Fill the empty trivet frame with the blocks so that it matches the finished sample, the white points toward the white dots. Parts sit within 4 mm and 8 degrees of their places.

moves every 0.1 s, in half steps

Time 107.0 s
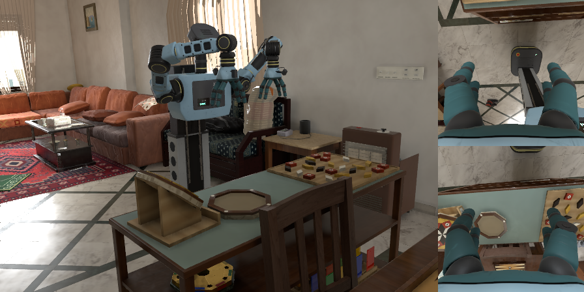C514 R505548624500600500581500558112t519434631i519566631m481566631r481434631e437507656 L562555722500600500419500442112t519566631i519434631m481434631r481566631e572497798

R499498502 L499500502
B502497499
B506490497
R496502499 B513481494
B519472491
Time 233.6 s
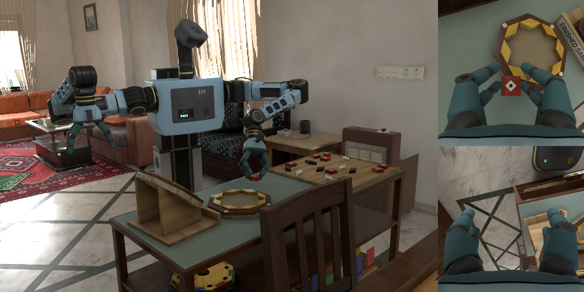C514 R391571550500600500589500546112t519434631i519566631m481566631r481434631e350549606 L523609578493579439403481487030t519523631i519477631m481476631r481524631e580546664

L389502431497536512500m500506499
L400510435496534511500r500494499
L427524453497526508500
L456534472498516505500
L482528491
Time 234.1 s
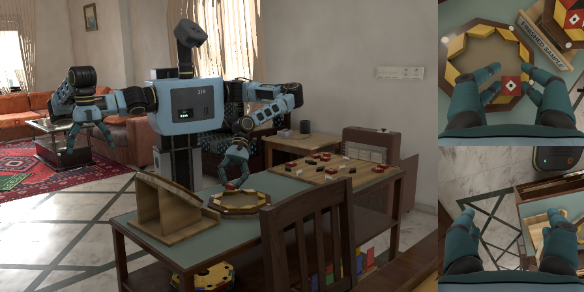C514 R391571550500600500589500546112t519434631i519566631m481566631r481434631e350549606 L504612566476578442403475507030t519523631i519477631m481476631r481524631e571548648

L497514499499504503500
hold
L503500501
Lm500506499
hold
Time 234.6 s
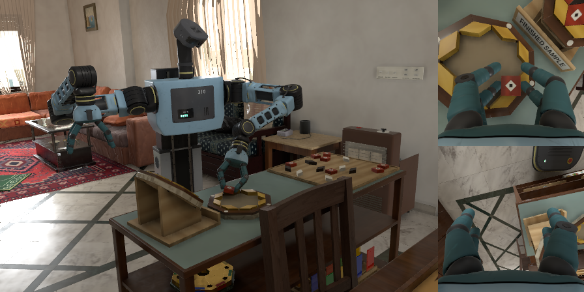C514 R391571550500600500589500546112t519434631i519566631m481566631r481434631e350549606 L503614565473577443404474510030t519523631i519477631m481476631r481524631e571550647

Lr500493498
hold
L500502504m500507498
L500506504499498498500
L499512503r500493499
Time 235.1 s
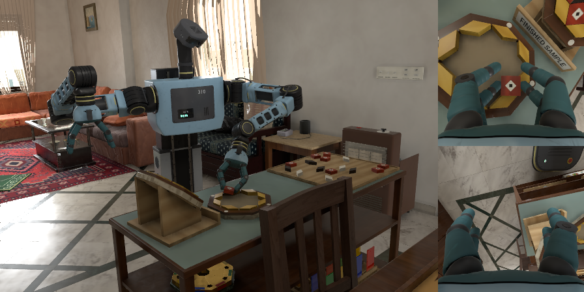C514 R391571550500600500589500546112t519434631i519566631m481566631r481434631e350549606 L502615565474577442404474510030t519523631i519477631m481476631r481524631e571550647

L501516502
L502516504
L500514504
L500510504m500507498
hold
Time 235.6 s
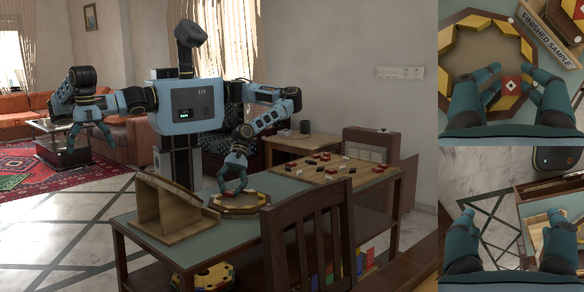C514 R391571550500600500589500546112t519434631i519566631m481566631r481434631e350549606 L502618566474577442404475509030t519523631i519477631m481476631r481524631e570552647

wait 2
Lt500507500i500493500m500500498r500500498
Lm500498499r500501498
L499500503m500498499r500502498
L497498504498500501500m500497500r500503499
L495498503m500497500r500504500
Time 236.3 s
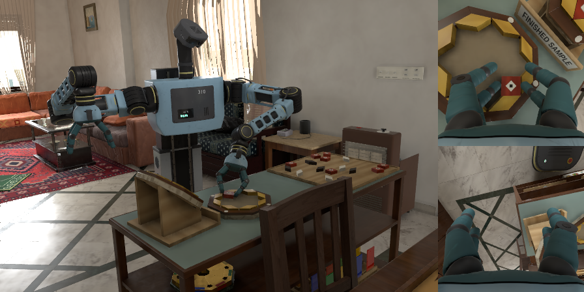C514 R391571550500600500589500546112t519434631i519566631m481566631r481434631e350549606 L502619566474577442404474509043t519530631i519470631m481474630r481526630e570553647

L493496503m500496501r500504501
L488496503
L488496503r500502501
hold
L497498504
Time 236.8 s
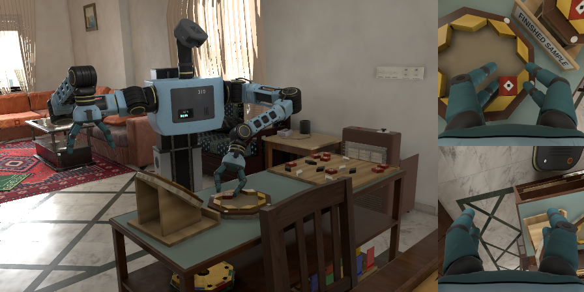C514 R391571550500600500589500546112t519434631i519566631m481566631r481434631e350549606 L500618566474577442404474509044t519530631i519470631m481470631r481530631e570553646

L502496504
L504492503
L504478503
L507464505
L533458518499496498500e520470524
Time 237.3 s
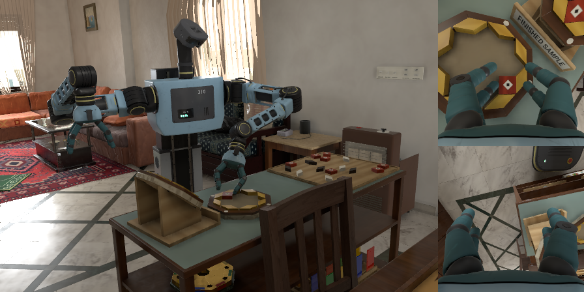C514 R391571550500600500589500546112t519434631i519566631m481566631r481434631e350549606 L500615566474577442404474510044t519530631i519470631m481470631r481530631e570551647

L565462533501490497500e536466547
L595472546500486496500
L613484555500484496500
L621490558500482496500
L622494557500482496500
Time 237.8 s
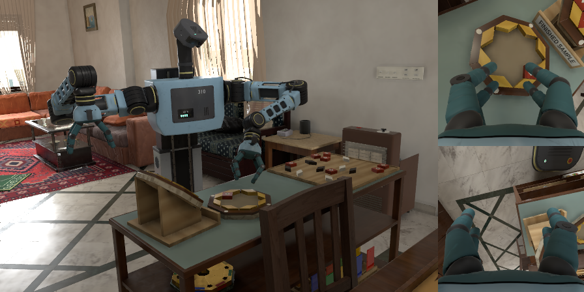C514 R392571550500600500589500546112t519434631i519566631m481566631r481434631e350549606 L520609575481577439403477500044t519530631i519470631m481470631r481530631e580546663

L622496557502482495500e534490603
Re499496498 L622500557502484495500e523490604
L623500559502484495500e516494603
L623500559501484493500e510500604
L623500559501482493500e505502598
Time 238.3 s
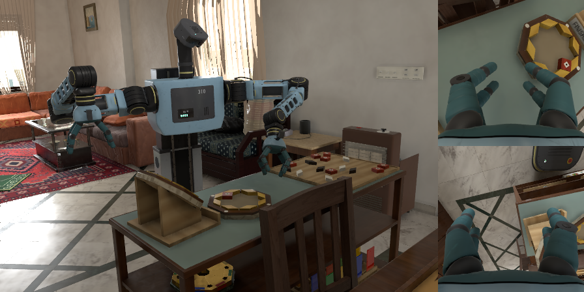C514 R392571550500600500589500546112t519434631i519566631m481566631r481434631e350548606 L547609587492578438403480488044t519530631i519470631m481470631r481530631e586545687

L625500558501482493500
L624500556502482495500
L624500556502484495500
L622500557502484495500
L622500557502484495500
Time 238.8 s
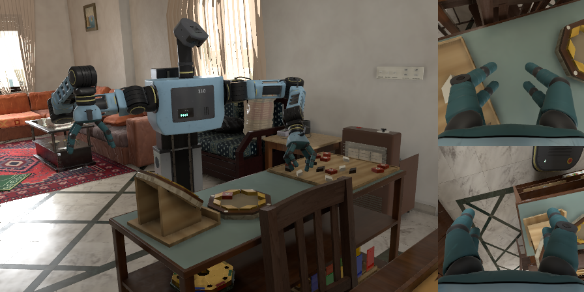C514 R392571550500600500589500546112t519434631i519566631m481566631r481434631e350548606 L574609599503578438404484476044t519530631i519470631m481470631r481530631e584546706

L622500557502484495500
L622500557503484492500
L622498555503484492500
L622498555504484494500
L622498555502484495500
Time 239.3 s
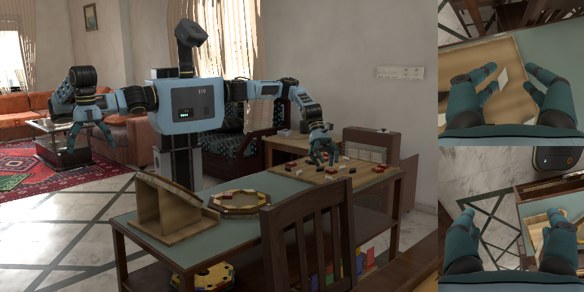C514 R392571551500600500589500546112t519434631i519566631m481566631r481434631e350548606 L599609609512579440407489466044t519530631i519470631m481470631r481530631e580547717

L622500557502484495500e492506515
L622500557502484495500e495506507
L622500557502484495500e498504501
L622500555504484494500e503500492
L622500555503484492500
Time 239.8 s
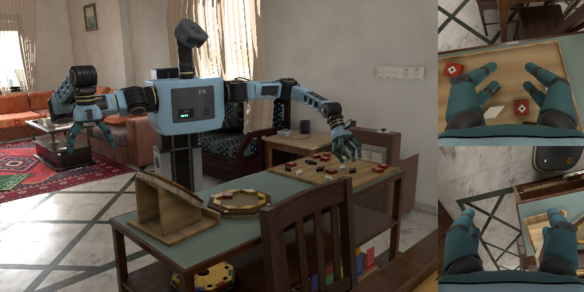C514 R392571551500600500589500546112t519434631i519566631m481566631r481434631e350548606 L629609623522580444411492454044t519530631i519470631m481470631r481530631e579548718

L620500556503484492500
L620502556504484494500
L620504556504484494500
L620506556504482494500
L614512554504482494500
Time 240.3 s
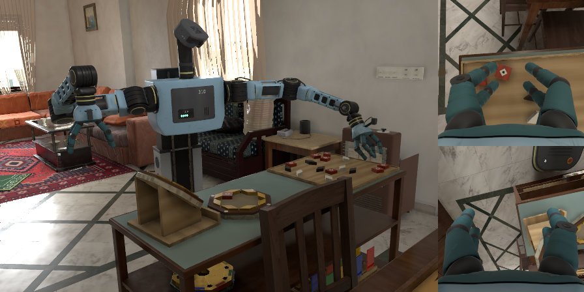C514 R392571551500600500589500546112t519434631i519566631m481566631r481434631e350549606 L656610635531580448417496444044t519530631i519470631m481470631r481530631e582548712

L605518548504482494500e522500430
L577528536502486495500
L548530521502488495500
L521524512
hold
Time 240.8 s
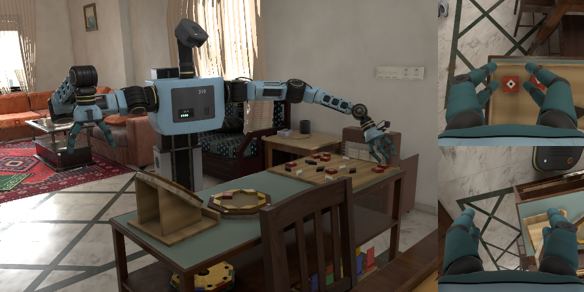C514 R392571550500600500589500546112t519434631i519566631m481566631r481434631e350548606 L671616642538580453423499437044t519530631i519470631m481470631r481530631e585549700

L501504502
hold
hold
L498500496i500501500m500501500r500499500
L497504493t500494499i500509498m500510498r500491498
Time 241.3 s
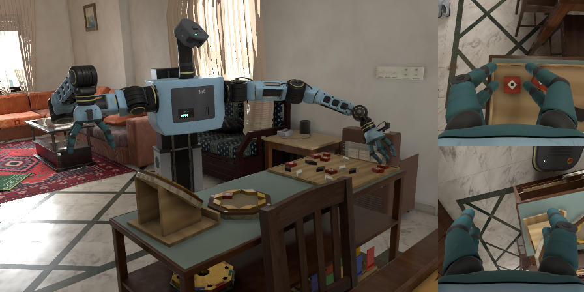C514 R392571551500600500589500546112t519434631i519566631m481566631r481434631e350548606 L672617642538580453423500436044t519530631i519470631m481470631r481530631e585549699

L496514495t500499500i500501500m500501500r500499500
L496524497t500491498i500513497m500513497r500487497
L498528501t500501501i500497501m500497501r500503501
L498524501t500502501i500497501r500503501
L499514503502500499500
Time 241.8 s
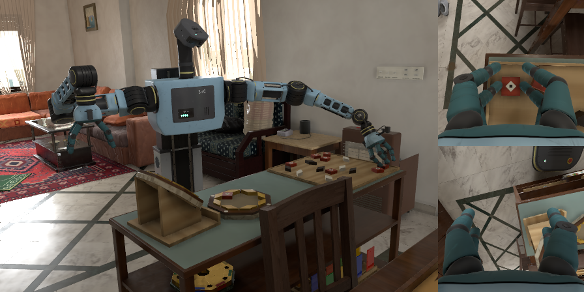C514 R392571551500600500589500546112t519434631i519566631m481566631r481434631e350548606 L672621641538580453423500436035t519526631i519475630m481475631r481525630e585551697

hold
L498500501
hold
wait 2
L496498502t500495500i500505500m500505500r500495500
L496498502498500501500t500491498i500513497m500513497r500487497
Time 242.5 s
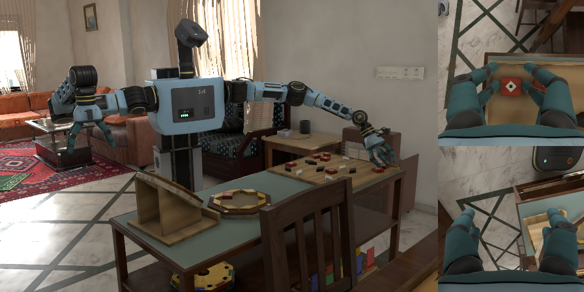C514 R392571551500600500589500546112t519434631i519566631m481566631r481434631e350548606 L671622641539580454423500436039t519527631i519473631m481473631r481527631e585551697

L497498504t500496500i500504500m500504500r500496500
Lt500490497i500516495m500517495r500484495
Lt500502501i500497501m500501500r500499501
L498496501
L498490501
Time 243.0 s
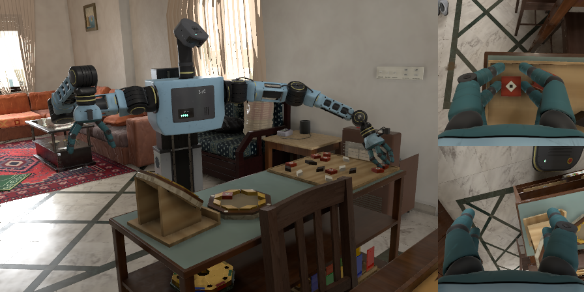C514 R392571551500600500589500546112t519434631i519566631m481566631r481434631e350548606 L671622641538580453423500436024t519521631i519481630m481476631r481525631e585552697

L498482501r500498500
L496468502
L496460502r500497499
L499466503m500502500
L498482501
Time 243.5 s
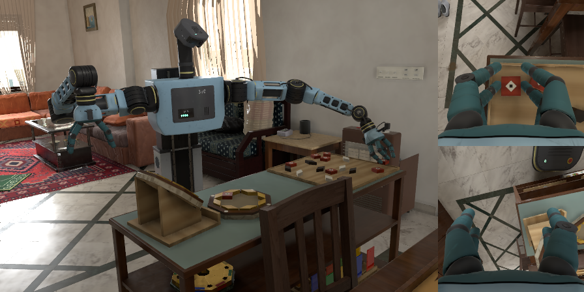C514 R392571551500600500589500546112t519434631i519566631m481566631r481434631e350548606 L671616641538580453423500436030t519523631i519477631m481475631r481524632e585549700

Lr500497499
Lm500503499r500497499
hold
L496496502m500504499r500497499
L487488495500504500500
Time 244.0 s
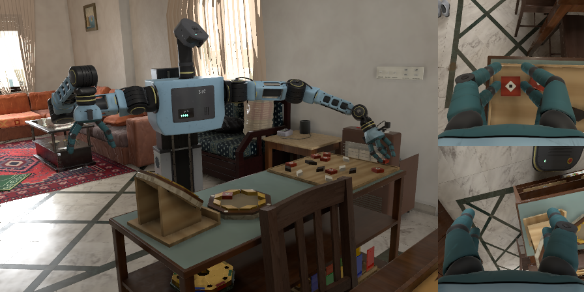C514 R392571551500600500589500546112t519434631i519566631m481566631r481434631e350548606 L671616641538580453423500436030t519523631i519477631m481475631r481524631e585549700

L471480485500508500500r500496499
L445478469499516503500m500504499
L419480457497522504500
L398484444497528504500m500505499
L384486438495530504500
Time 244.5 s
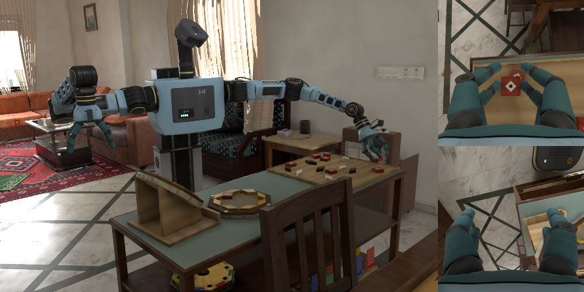C514 R392571551500600500589500546112t519434631i519566631m481566631r481434631e350548606 L659612634532580449416498446030t519523631i519477631m481476631r481524631e583547708

L379490436496532506500
L378490434496532506500m500505499
L376494435497532508500
L376494435497532508500r500495499
L377494437497532508500m500506499
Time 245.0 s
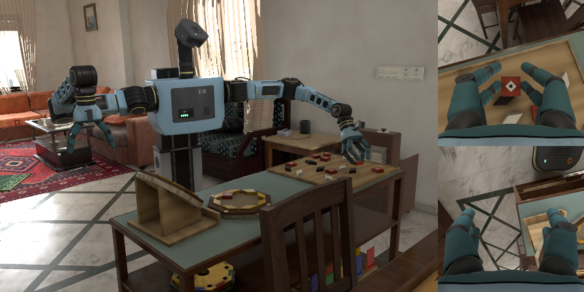C514 R392571551500600500589500546112t519434631i519566631m481566631r481434631e350548606 L632611620516580442406494466030t519523631i519477631m481476631r481524631e581547713

L377496437499532507500
L375496438499532507500
L375498438499532507500
L375496438499532507500
Re499500498 L375496438499532507500e511490462
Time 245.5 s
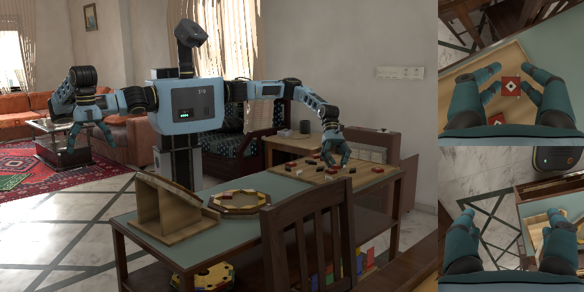C514 R392571550500600500589500546112t519434631i519566631m481566631r481434631e350548606 L605610606499580439401490489030t519523631i519477631m481476631r481524631e583547710

L374496440499532507500e512490456
Re501500497 L376496440499532507500r500494499e513486447
L377496441501532506500e509490440
L377496441500532504500m500506498e509490431
L375496442500532504500e507490426
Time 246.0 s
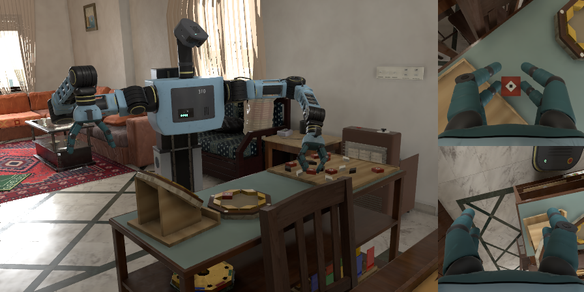C514 R392571551500600500589500546112t519434631i519566631m481566631r481434631e350549606 L581609593483579442401486510030t519523631i519477631m481476631r481524631e585545698

L375496442501530506500e504492420
L375496442501530506500e500494416
L375496442501532506500m500506499e494496410
L375496442501532506500r500493499e488494406
L376496444501532506500
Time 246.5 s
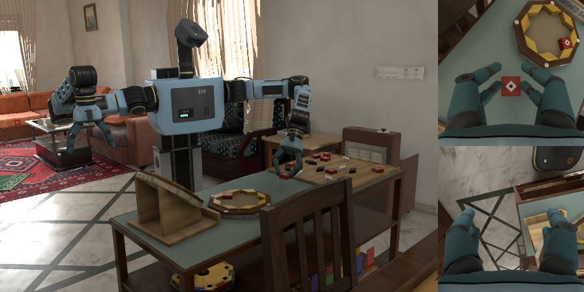C514 R392571550500600500589500546112t519434631i519566631m481566631r481434631e350549606 L550609579465579449408482535030t519523631i519477631m481476631r481524631e585543679

L376498444501532506500m500507499
L376498444501532506500
L376498444501534506500r500493498
L376498444500534504500m500507498e450516395
L374500445502534504500e440516398
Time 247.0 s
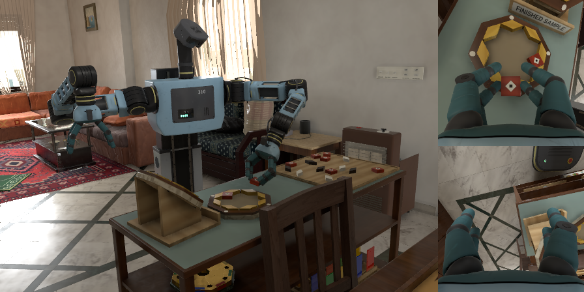C514 R392571550500600500589500546112t519434631i519566631m481566631r481434631e350549606 L522609567451578462421478557030t519523631i519477631m481476631r481524632e577545657

Re502502499 L375502447502534504500e429522399
L378508450503532505500e422530406
Re498494501 L389512453502530504500
L417524466502522504500
L448528480499514503500m500508498
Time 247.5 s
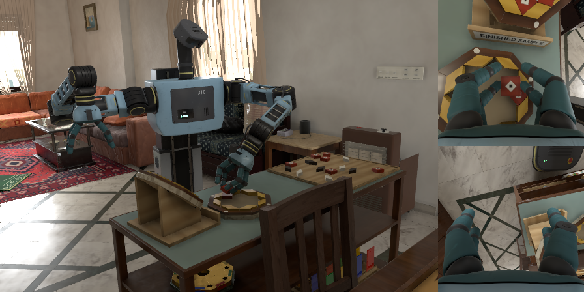C514 R391571550500600500589500546112t519434631i519566631m481566631r481434631e350549606 L497611556441578477437474573030t519523631i519477631m481476631r481524631e561550637

L477524493
L493512499
hold
Lr500493497
hold
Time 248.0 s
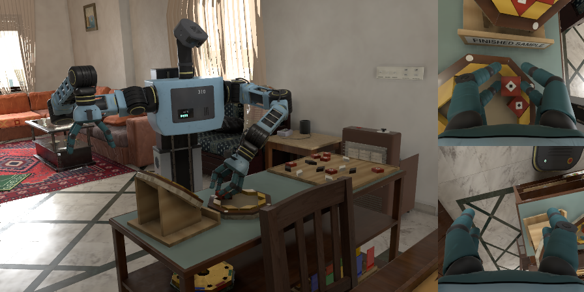C514 R391571550500600500589500546112t519434631i519566631m481566631r481434631e350549606 L494614555440577478439474575030t519523631i519477631m481476631r481524631e558553635

hold
hold
L504498503r500492498
L504498505
hold
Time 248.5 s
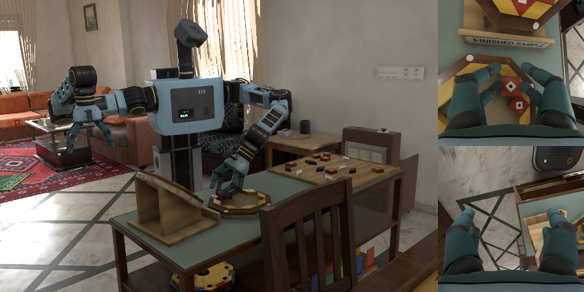C514 R391571550500600500589500546112t519434631i519566631m481566631r481434631e350549606 L494614555440577478439474575030t519523631i519477631m481476631r481524630e558553635

Lm500508497r500492499
hold
hold
Lm500508498
hold
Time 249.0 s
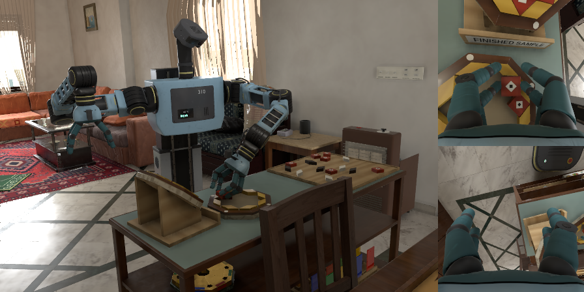C514 R391571550500600500589500546112t519434631i519566631m481566631r481434631e350549606 L494614555440577478439474575030t519523631i519477631m481477631r481524631e558553635

L499500503
L498502501500502500500
L498508501
L498516501r500491498
L499518503
L499518503
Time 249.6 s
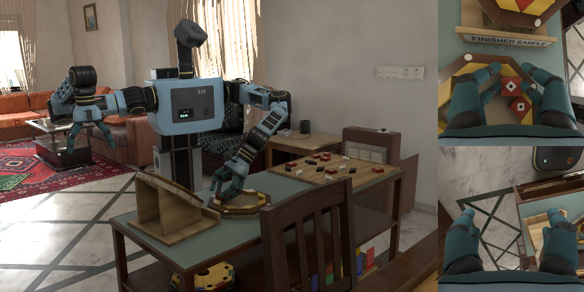C514 R391571550500600500589500546112t519434631i519566631m481566631r481434631e350549606 L494617555440577478439474575030t519523631i519477631m481476631r481524631e557555635

L499512503m500509499
L499508503
hold
hold
Lt500506500i500494500m500503498r500497498
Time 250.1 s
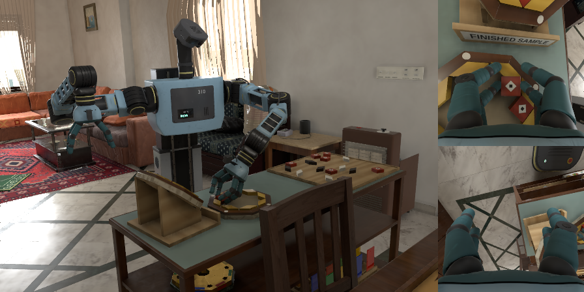C514 R391571550500600500589500546112t519434631i519566631m481566631r481434631e350549606 L494618555440577478439474575030t519523631i519477631m481476632r481523631e557556634

Li500493500m500501498r500499498
Lm500500498r500501499
Lm500499499r500501499
Lt500501500m500498500r500502500
Lm500498500r500502500
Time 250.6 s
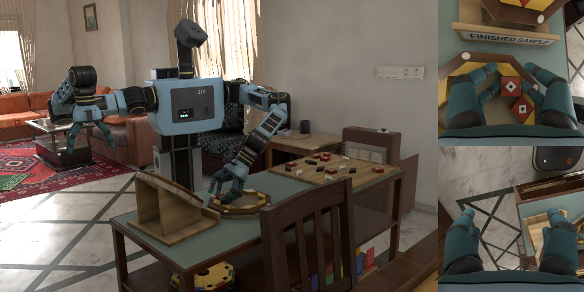C514 R391571550500600500589500546112t519434631i519566631m481566631r481434631e350549606 L494619555440577478439474575043t519529631i519470631m481475630r481525630e557556634

Lm500497501r500504501
L499498503m500496501r500504501
L498498505
L497498508m500496501
L496498511
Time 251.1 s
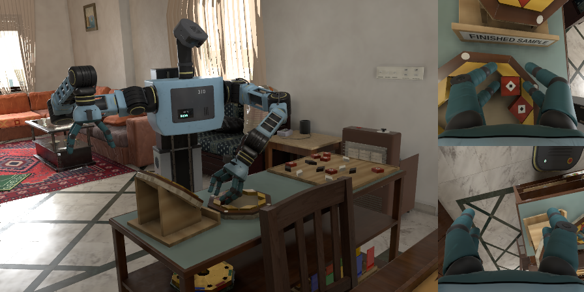C514 R391571550500600500589500546112t519434631i519566631m481566631r481434631e350549606 L493618555440577478439474575043t519530631i519470631m481472631r481529631e557555635

L493498512m500497500
L493498512m500498500
L494498510
hold
L501496502
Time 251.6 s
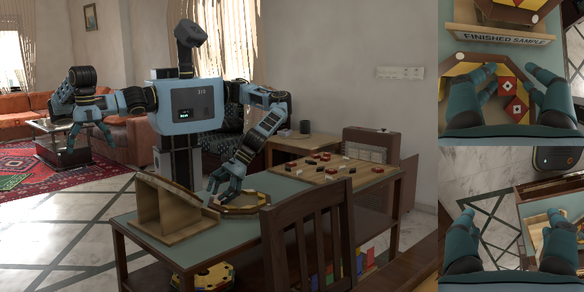C514 R391571550500600500589500546112t519434631i519566631m481566631r481434631e350549606 L492618557440577478439474575043t519530631i519470631m481468631r481530631e558555635

L504492500m500501500
L504476500
L507462505500498500500
L529456524499490498500m500501500
L558458543499480498500m500501500
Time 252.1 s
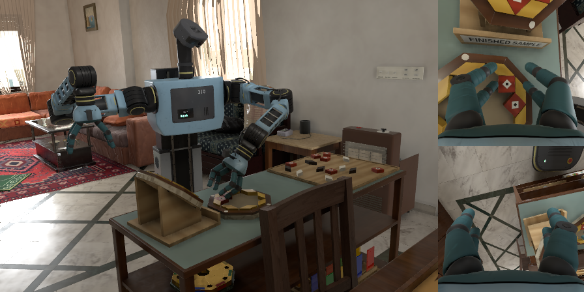C514 R391571550500600500589500546112t519434631i519566631m481566631r481434631e350549606 L493614557440577478439474575043t519530631i519470631m481469631r481530631e560551637

L587470562496470497500
L602480573496462497500
L609490581496458497500
L608492582499456498500e562454608
L609496583499456498500e552460613
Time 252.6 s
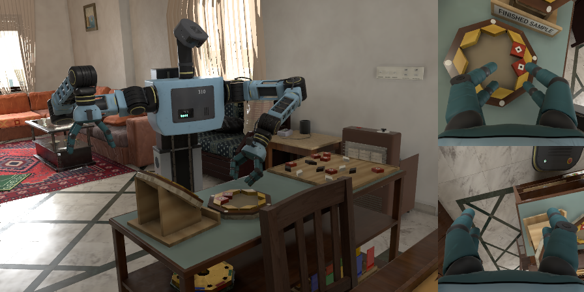C514 R392571550500600500589500546112t519434631i519566631m481566631r481434631e350549606 L515609571452578459419478554043t519530631i519470631m481469631r481530631e577541657

L607498584498456496500e543468617
L607498584500458496500
L605498585500458496500e528508628
L603500586500458496500e518524631
L604502588500456496500e507534634
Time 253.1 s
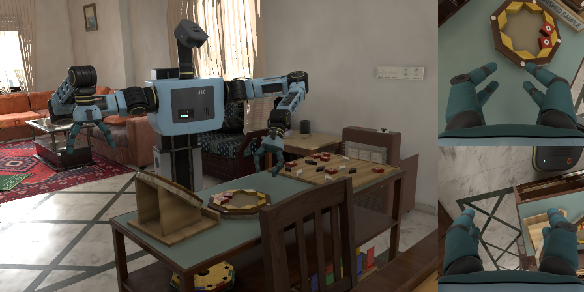C514 R392571550500600500589500546112t519434631i519566631m481566631r481434631e350549606 L539608589470578445405481525043t519530631i519470631m481469631r481530631e585539685

L604502588500456496500
L602502589502456495500
L600502589501458493500
L601502591503458492500
L600502594503458492500
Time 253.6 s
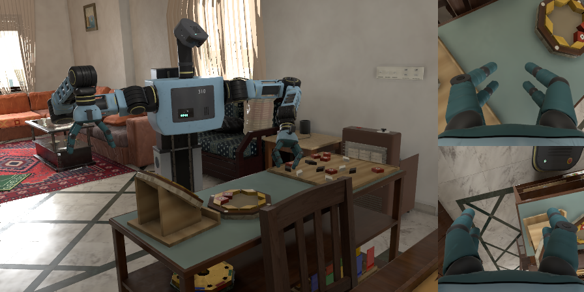C514 R392571550500600500589500546112t519434631i519566631m481566631r481434631e350549606 L559608606489578439401484497043t519530631i519470631m481470631r481530631e581547715

L598502597504456494500
L596502598502456495500
L594502599504456494500
L590500601504456494500e429522578
L589502604504456494500e427520570
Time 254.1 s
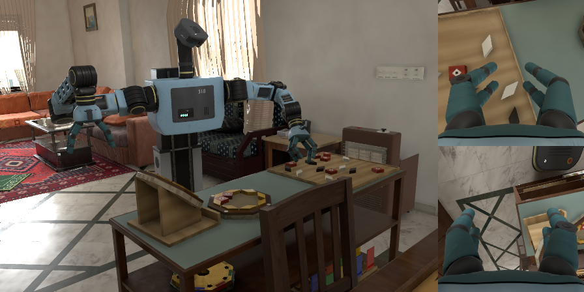C514 R392571551500600500589500546112t519434631i519566631m481566631r481434631e350548606 L583609629514579441408489463043t519530631i519470631m481470631r481530631e567553736

L587502607504456494500e427516561
L585502608505456493500e432510552
L581502610506456495500e437506544
L580502612505456496500e437506539
L577502614505456496500e440504533
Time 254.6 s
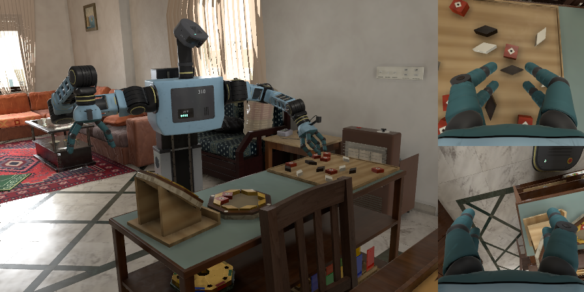C514 R392571551500600500589500546112t519434631i519566631m481566631r481434631e350549605 L600609649533580449422493437043t519530631i519470631m481470631r481530631e551556748

L575504615505456496500e447502528
L571504617506456495500e454504520
L570506619506454495500e458504518
L564506620505454497500e464488517
L562510621505454497500e477480511
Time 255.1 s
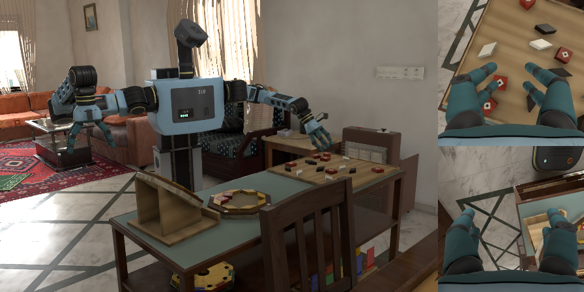C514 R392571551500600500589500546112t519434631i519566631m481566631r481434631e350549605 L617610677551580467450497414043t519530631i519470631m481470631r481530631e541556753

L557514619505456497500e485466510
L550520609505460497500e492468506
L535526583505470497500e497478504
L521532554504480498500e504484500
L511526528e506490499
